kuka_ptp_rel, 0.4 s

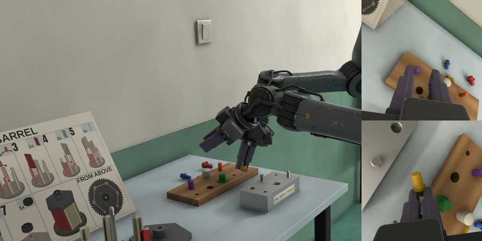R joints 9 20 -23 97 -60 -49 -20, 452 -90 73, 29 39 -87, 88 25 40, 8. L joints 4 12 -41 105 14 -47 32, 525 12 171, 77 -29 -57, -14 -95 29, 24. Torso joints 546. Base. Camera 289 1142 490, 26 -94 -21, -97 -25 -7

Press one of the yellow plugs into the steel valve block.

R: PTP_REL {A1 0.22, A2 -3.34, A3 7.72, A4 -3.95, A5 -2.29, A6 13.23, A7 5.97}
R: GRIP(0.4)
L: PTP_REL {A1 -3.76, A2 1.26, A3 15.00, A4 2.33, A5 -38.28, A6 7.96, A7 30.95}
